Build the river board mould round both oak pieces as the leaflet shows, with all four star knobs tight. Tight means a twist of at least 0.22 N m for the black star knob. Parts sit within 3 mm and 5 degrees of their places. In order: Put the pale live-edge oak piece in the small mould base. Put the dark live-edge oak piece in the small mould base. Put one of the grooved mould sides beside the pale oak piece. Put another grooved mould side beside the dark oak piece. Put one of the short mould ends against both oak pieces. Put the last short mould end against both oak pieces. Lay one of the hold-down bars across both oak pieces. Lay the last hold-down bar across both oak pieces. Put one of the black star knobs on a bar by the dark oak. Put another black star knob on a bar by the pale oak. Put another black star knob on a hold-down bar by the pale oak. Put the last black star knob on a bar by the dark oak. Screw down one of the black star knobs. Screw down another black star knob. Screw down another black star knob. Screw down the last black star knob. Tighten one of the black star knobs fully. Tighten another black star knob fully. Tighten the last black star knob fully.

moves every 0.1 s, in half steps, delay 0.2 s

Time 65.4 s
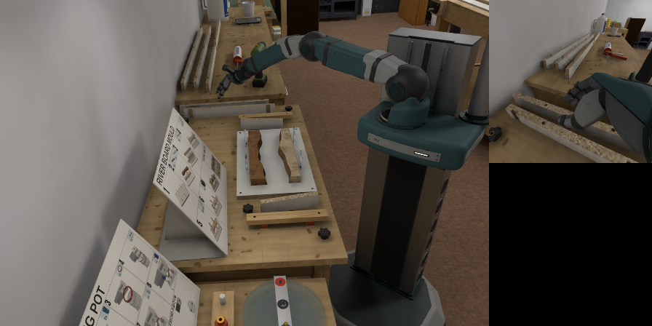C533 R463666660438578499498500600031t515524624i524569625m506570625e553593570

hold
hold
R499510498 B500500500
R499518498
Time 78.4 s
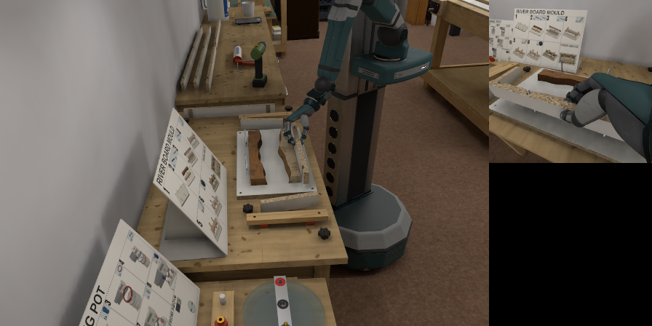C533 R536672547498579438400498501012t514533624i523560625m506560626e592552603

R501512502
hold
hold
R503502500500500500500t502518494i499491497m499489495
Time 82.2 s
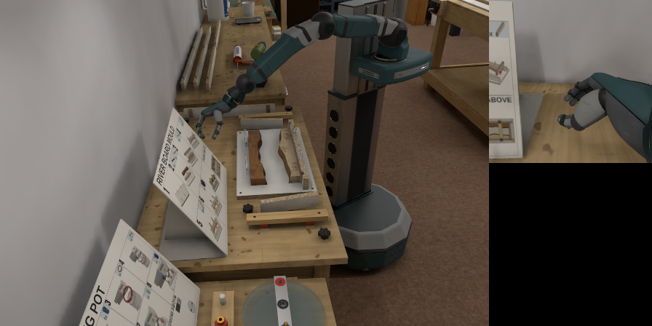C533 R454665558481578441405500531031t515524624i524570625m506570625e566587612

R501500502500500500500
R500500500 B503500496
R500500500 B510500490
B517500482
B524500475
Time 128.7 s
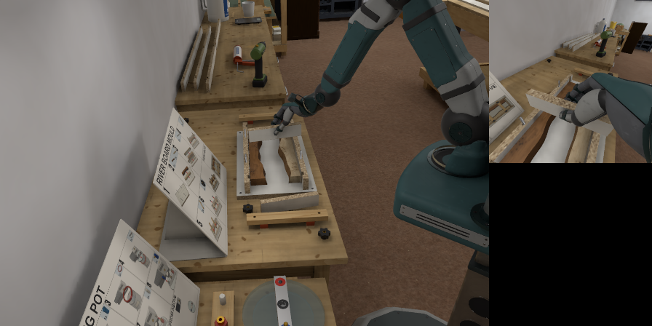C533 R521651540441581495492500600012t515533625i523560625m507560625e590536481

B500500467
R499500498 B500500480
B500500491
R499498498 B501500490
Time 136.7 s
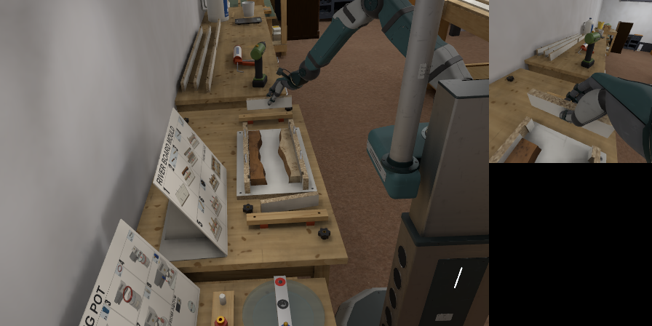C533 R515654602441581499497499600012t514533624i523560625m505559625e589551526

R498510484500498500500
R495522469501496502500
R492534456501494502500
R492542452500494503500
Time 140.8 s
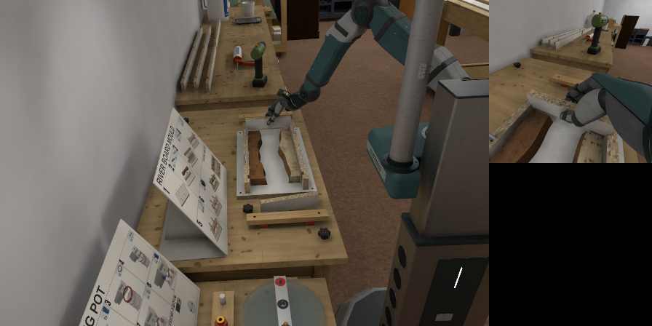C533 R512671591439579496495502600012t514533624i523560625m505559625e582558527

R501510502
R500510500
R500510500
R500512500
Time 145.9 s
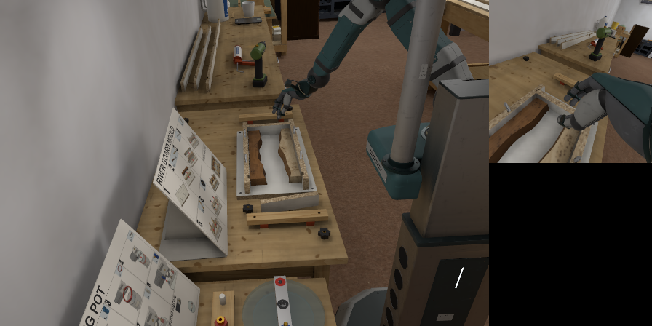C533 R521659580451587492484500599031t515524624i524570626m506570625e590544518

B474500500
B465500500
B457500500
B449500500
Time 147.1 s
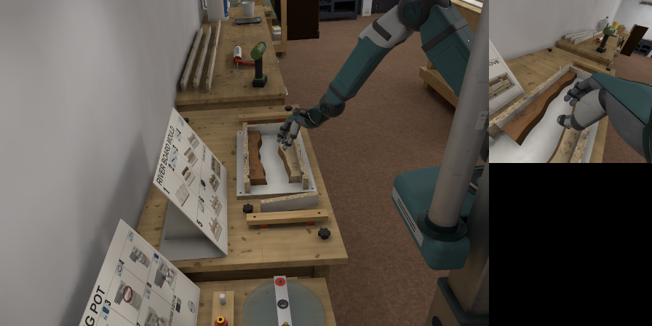C533 R521659517451587492484500599031t515524624i524570626m506570625e591544455

B440500500
B446500500
B453500500
B461500500
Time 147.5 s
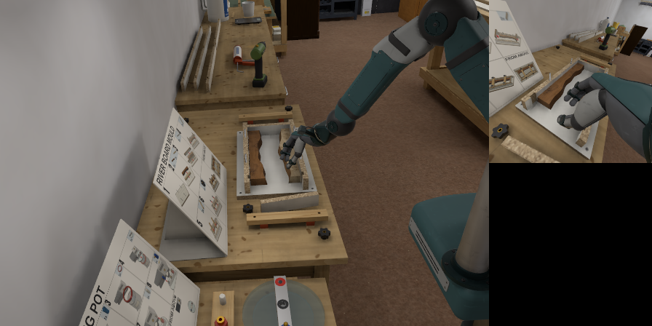C533 R522659491451587492484500599031t515524624i524570626m506570625e591544429

B471500500
B480500500
B490500500
hold
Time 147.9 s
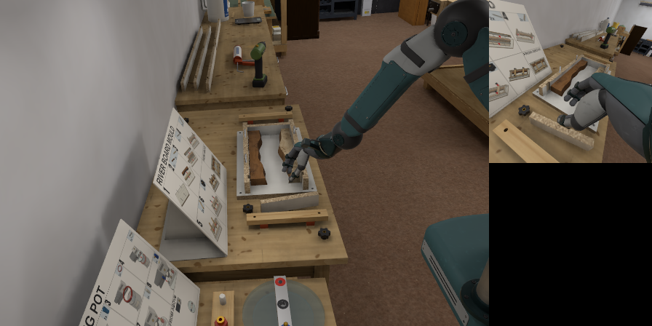C533 R522659477451587492484500599031t515524624i524570626m506570625e591544415

hold
hold
hold
hold
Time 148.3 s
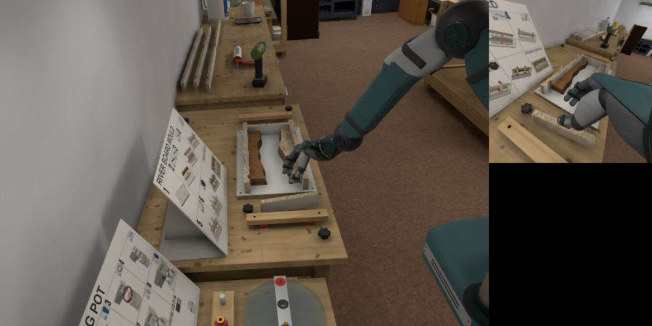C533 R522659477451587492484500599031t515524624i524570626m506570625e591544415

hold
R500514500
R500530500
R500542500
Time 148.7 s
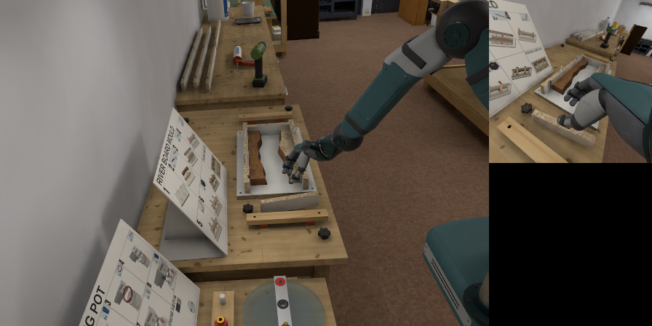C533 R522660477451587492484500599031t515524624i524570626m506570625e590545415

R501548502
R503542500
R502532499
R502516499
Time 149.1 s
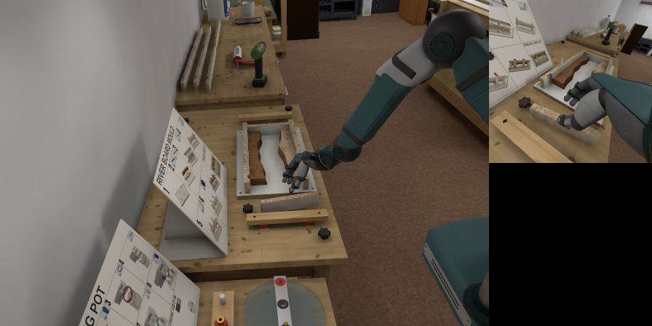C533 R522669477451587492484501599031t515524624i524570626m506570625e587550419

R500506500
hold
hold
R500516500
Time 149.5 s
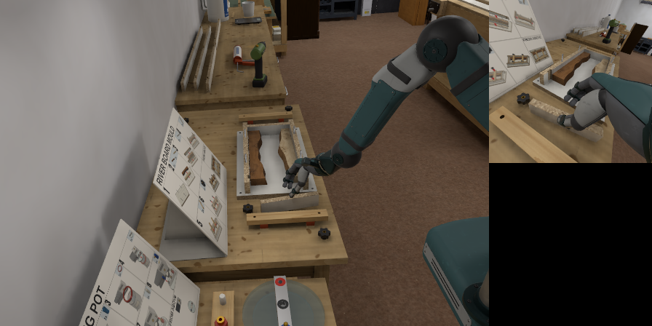C533 R522671477451587492484500599031t515524624i524570626m506570625e586552420

R502532499
R502540499
R503540500
R503532500
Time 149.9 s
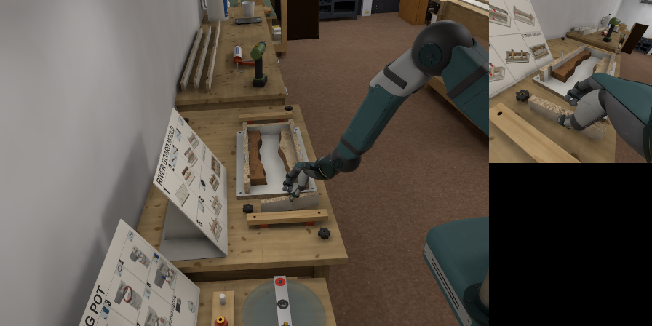C533 R522677477451587492484501599031t515524624i524570626m506570625e584555422

R502526499
R500514500
hold
hold
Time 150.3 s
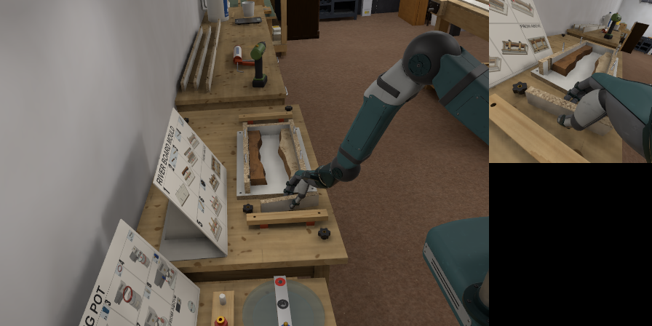C533 R522683477451587492484500599031t515524624i524570626m506570625e582559424

Rt500505500i500493500m500495500
hold
Rt500505500i500493500m500495500
Rt500504500i500493499m500495500
Rt500504500i500493500m500495500
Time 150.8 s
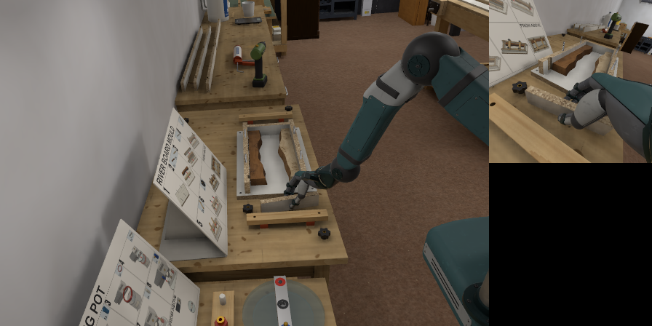C533 R522682477451587492484500599021t515528624i524563626m506565625e582559424

Rt500504500i499493500m500495500
Rt500499500i499500500m500495500
Rm500495500
Rt500508498i499494498m500498499
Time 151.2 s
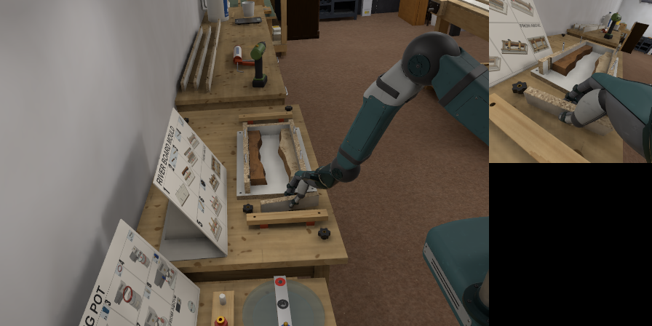C533 R522682477451587492484500599016t515529625i524559627m506560626e582559424

Rt501519495i498488497m500495497
Rt502528490i498485495m499491494
Rt503528489i497484494m499489494
Rm499488494
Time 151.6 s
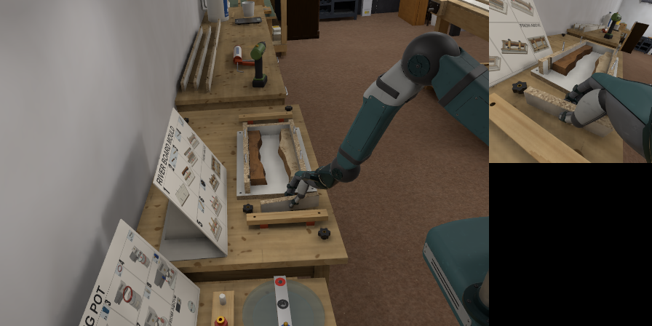C533 R522682477451587492484500599013t515531624i524558626m506559625e582559424

Ri496484494
hold
hold
R500482500
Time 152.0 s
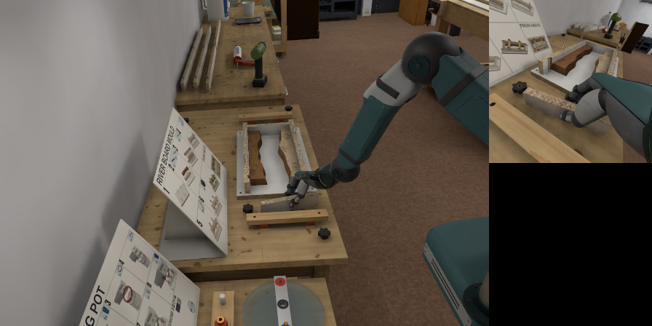C533 R522682477451587492484500599012t515532624i523558626m506559625e582559424

R500462503
R501442512
R501432522500502500500
R500436537500504500500
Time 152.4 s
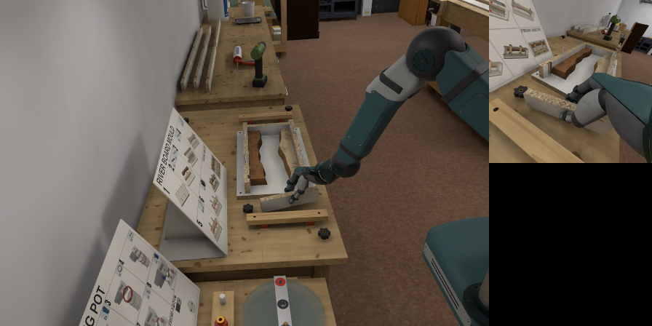C533 R522675478451587492484500599012t515532624i523558626m506559625e585555422

R498444551500506500500
R499456570499508498500
R501462586500510500500t504526490i498482493
R506468592500512500500
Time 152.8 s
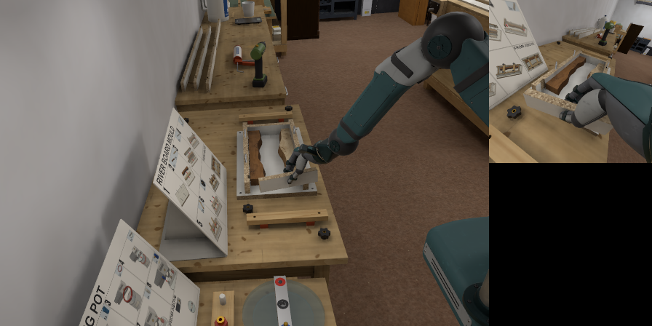C533 R522663489451587494489501599012t515532624i523558626m506559625e589550421

R509468593500512500500
R509470583500510500500
R509474573500508500500
R509482556500506500500
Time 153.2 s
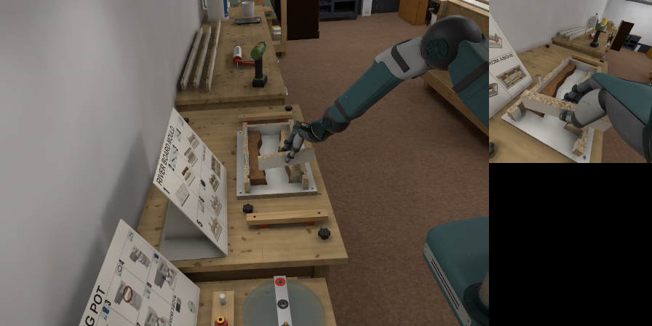C533 R522657508451587497497501600012t514531624i527556626m506559625e591554427

R507486540503504500500
R504492522
R503496508
Rt506527490i494484493
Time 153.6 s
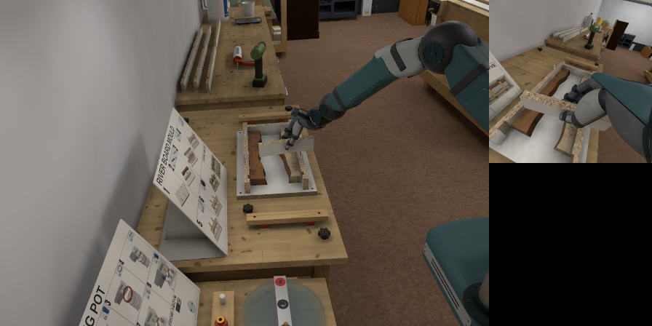C533 R523654517451587499499501600012t514531624i527556626m506559625e592557430

hold
R504500502500502500500
R516500511500504500500
R533500521500506500500
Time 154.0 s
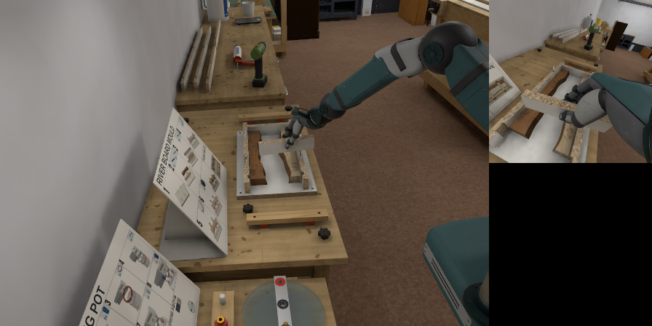C533 R524654517451587499500501600012t515531624i525557626m506559625e592557430

R553498535498512501500
R570498545498514501500
R581498552497516500500
R586500556497516500500t506527490m499489495
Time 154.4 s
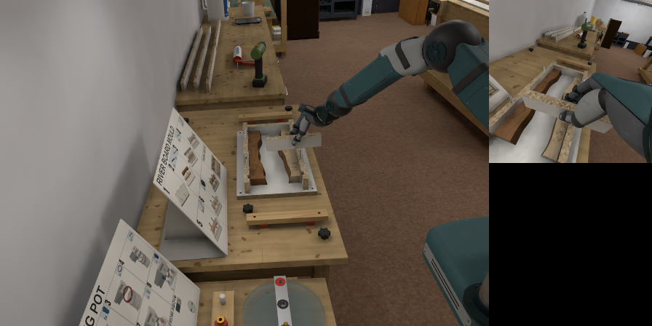C533 R534654524450587502507501600012t515531624i525557626m506559625e596557432

R587500558500518500500
R588498559500518500500
R589498556498518501500
R589500556498518501500
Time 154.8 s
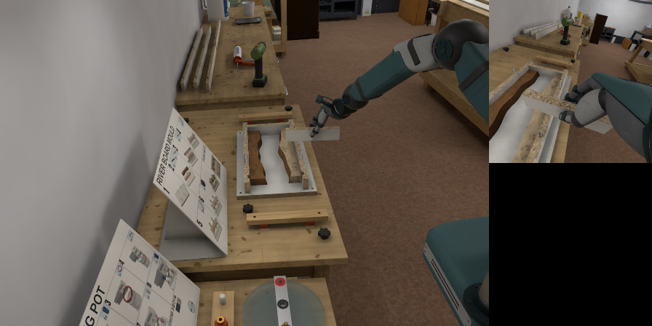C533 R552654536451587508520503598012t515531624i525557626m506559625e603558437

R589500556500516500500
R590498558500516500500
R590498558500516500500
R589500556498516501500
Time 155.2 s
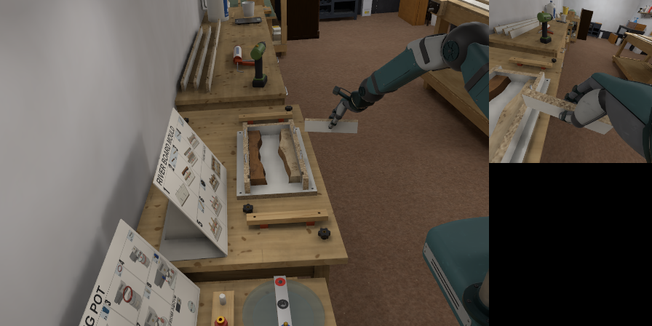C533 R570654548452587513532504595012t515531624i525557626m506558625e610561442

R589500556498516501500t506527490i495482492m500490495
R587498558500516500500
R581498552500514500500
R570500545500512500500
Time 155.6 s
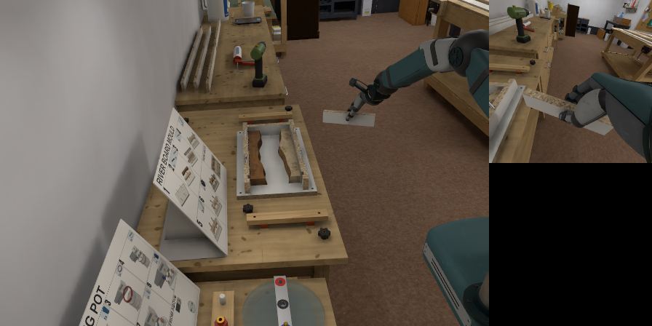C533 R588654560453586517543505590012t516531624i521558626m507558625e617568447

R554500532500508500500m499493497
R539498523500506500500
R521498512t503528489i500482492
hold
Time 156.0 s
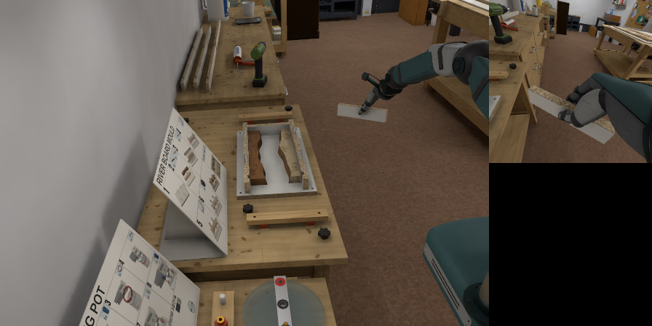C533 R600654568454587520549506587012t517530625i520558626m506557624e622573450

hold
Rt503527490
B499500500
B491500501
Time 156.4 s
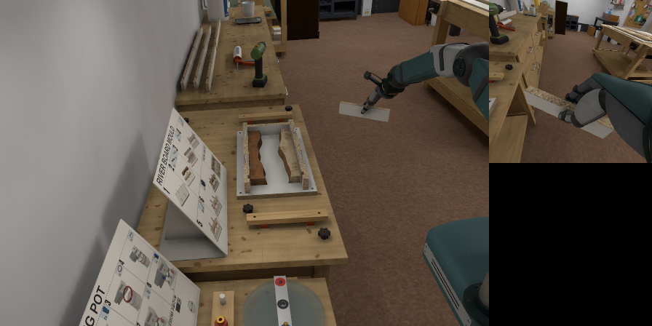C533 R601654569454587520549506587012t516531624i524557626m506558625e622574450

B478500502
B463500503
B451500504
B444500505
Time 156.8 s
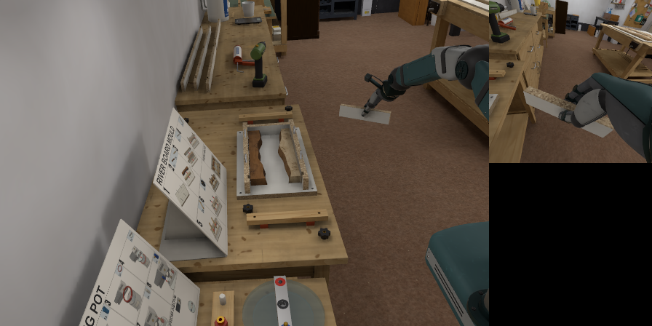C533 R600654560454587520549506587012t516531624i524557626m506558625e622574442

R502498499 B442500505
B446500505
B455500504
B468500503
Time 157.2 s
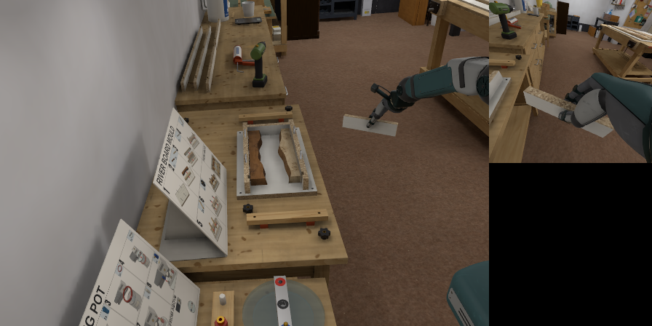C533 R598653536454586520547506588012t516531624i524557626m506558625e621574418

B483500501
B496500505
B501500515
B501500530
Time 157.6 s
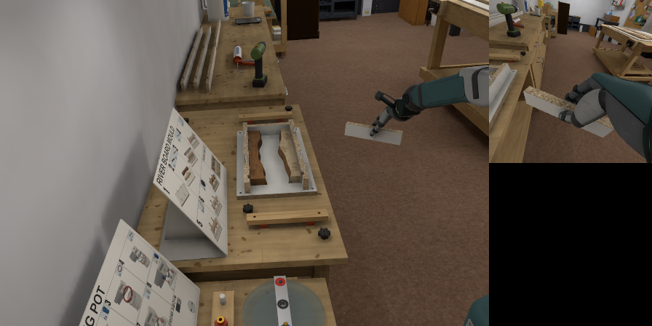C533 R596653526454586519547505588012t516531624i524557626m506558625e620574409

R496498495 B500500544
R496496495 B500500556
R497500500 B500500564
B500500571
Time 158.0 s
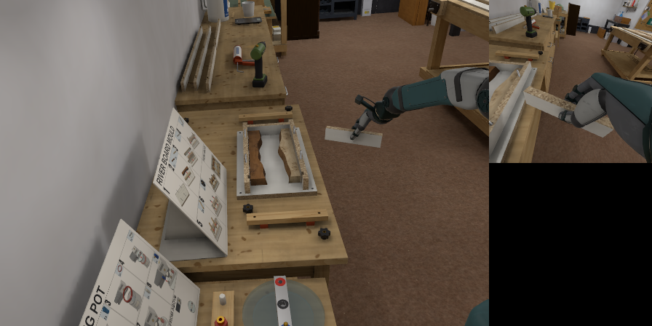C533 R570654521451586513536506593012t516531624i524557626m506558625e609574407

B500500574
B500500575
B500500572
B500500567
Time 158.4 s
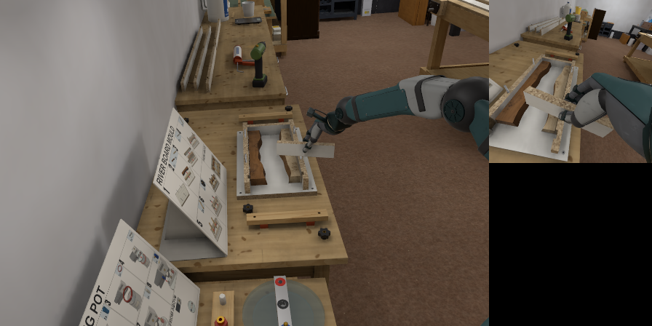C533 R528654503450586502515506599012t516531624i524557626m506558625e590574400

B500500558
B500500547
R501500502 B500500534
B500500519
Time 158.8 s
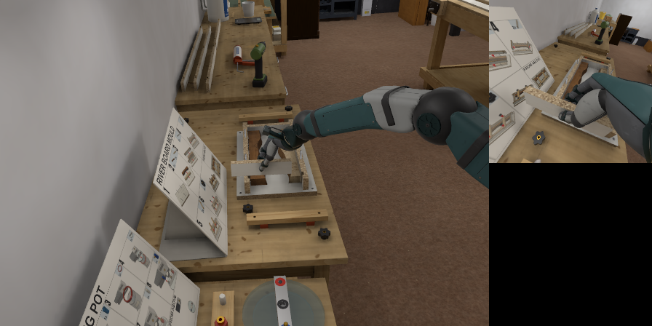C533 R496654482450586494497506600012t516531624i524557626m506558625e576574392

R501498502t503527490i496482492
R504498502
hold
hold
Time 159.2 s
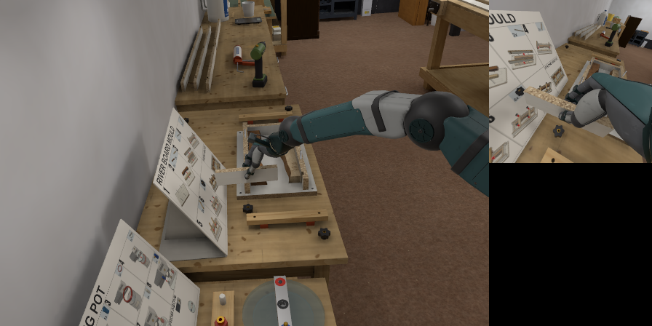C533 R491654478451587492494506600012t515531624i523557626m506558625e573574390

hold
R512504513500502500500
R526508528500506500500
R542514544498510501500
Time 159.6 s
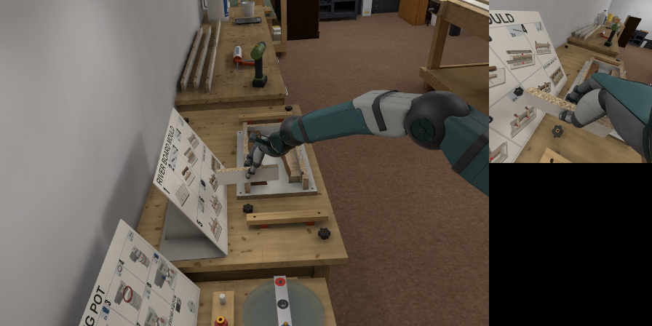C533 R492654479451587492494505600012t515531624i522557626m506558625e574574390

R553518555498512501500
R560520565500512500500
R563522568500514500500
R558524562498512501500
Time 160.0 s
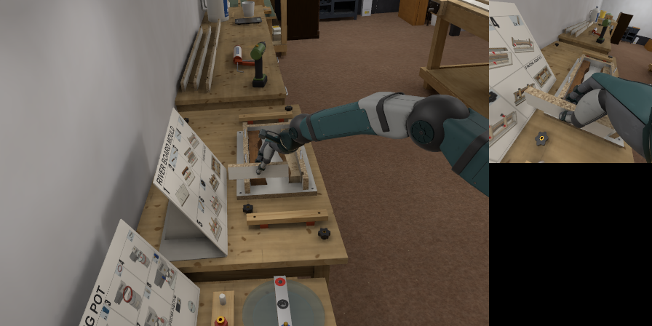C533 R503658490450586496503506600012t515531624i522557626m506558625e577579395

R551526552500510500500
R533526535500506500500
R520524520500504500500
R513514511
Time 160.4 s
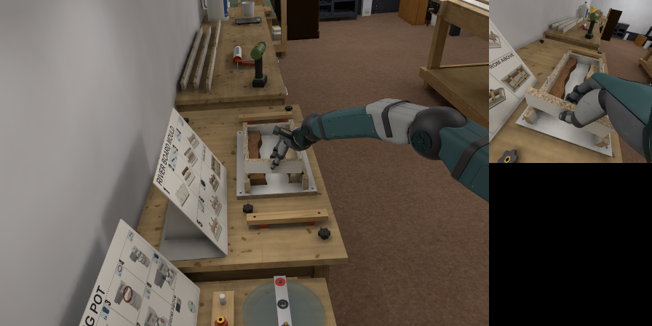C533 R512663501450586499510507599012t515531624i522557626m506558625e581588400

hold
hold
hold
hold
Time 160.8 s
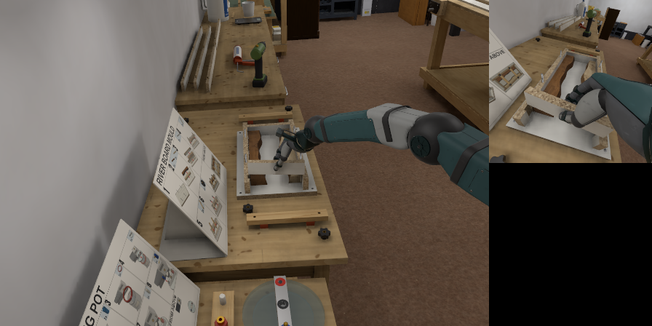C533 R514665502450586499511507599012t515531624i522557626m506558625e582589401

hold
hold
R497498500
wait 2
R502500499
hold
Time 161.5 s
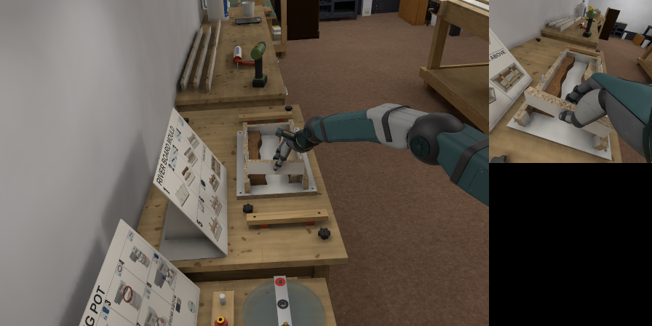C533 R514665502450586499511507599012t515531624i522557626m506558625e581590401

R497496492
R488492477500498500500t502527490i498481492m500493497
R478484457500494500500
R469480438502490499500
R463474426502488499500t505527490i494484493m499490496
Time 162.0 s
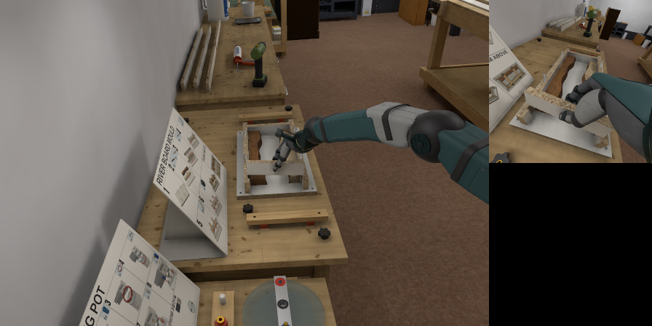C533 R512664499449586499509507599012t514531624i525557626m507559625e580584399

R458472416500488500500
R456472413500488500500t509527490m498488495
R456472413500486500500
R453472413502484499500
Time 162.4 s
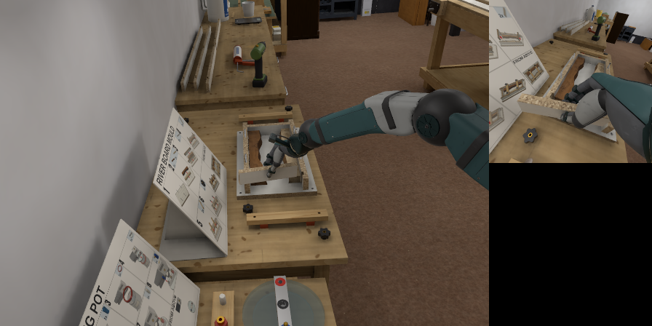C533 R504659483450586495501506600012t511531624i523556626m507560626e578570391

R453472413502484499500
R455472412500486500500i497482492m499491496
R455472412500486500500
R457474418500486500500
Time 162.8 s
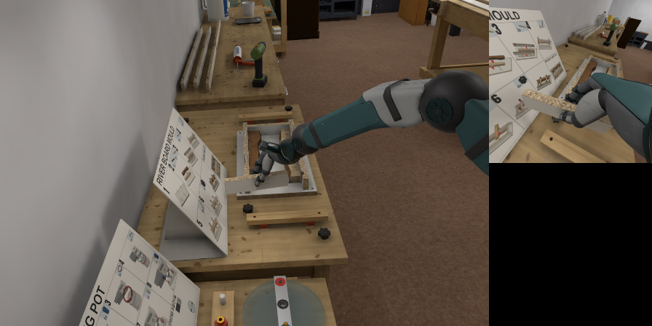C533 R495653464451587491490504599012t514531624i523557626m506558625e575560382

R460476425500486500500
R467480438500488500500
R476484453499492498500
R484490472499494498500
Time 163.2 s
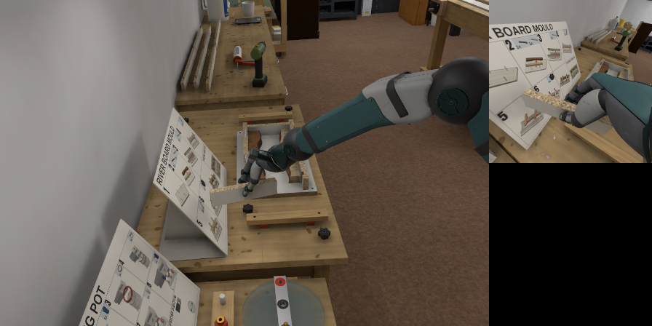C533 R487648448452587487480504598012t514530624i523557626m506558625e574554375

R492496489500498500500
hold
hold
hold
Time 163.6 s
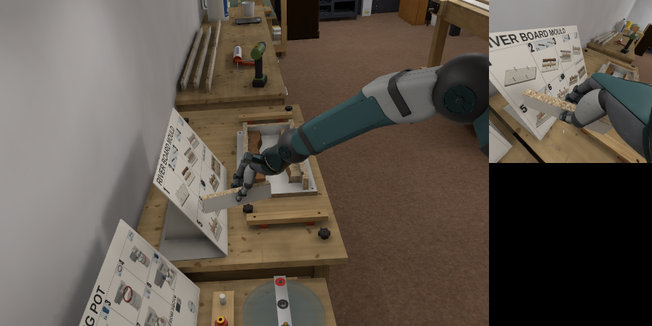C533 R484646443452587485477504597012t514530624i523557626m506558625e573553373

B500500497
B500500488
B500500474
R503500500 B500500459
R504500502 B500500447
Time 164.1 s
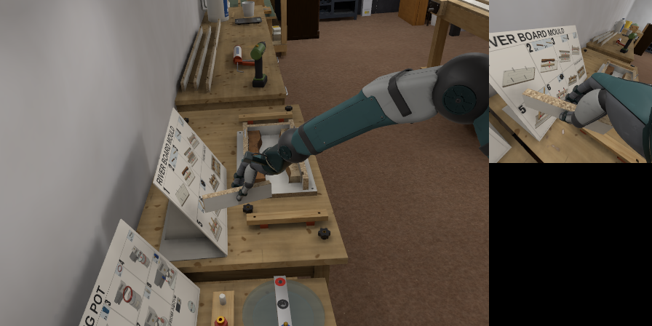C533 R487646446452587486479504598012t514530624i523557626m506558625e576553375

B500500437
R501498502t507527490 B500500430
B500500426
B500500424
